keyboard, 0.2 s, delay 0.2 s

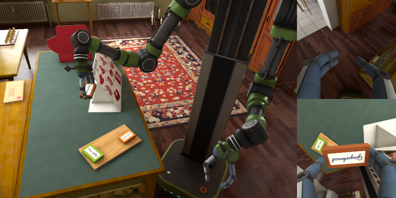R -253 678 932, 12 99 1, 3 -1 100, 102, tips 0 -59 145, 12 60 146, -12 60 147. L 300 773 511, -29 75 -60, -89 2 46, 40, tips 0 29 145, 12 -28 147, -12 -28 147. Base. Camera 942, 4 61 79, 100 -6 0

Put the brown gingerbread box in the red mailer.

R> a11 r18 w22 e8 x15
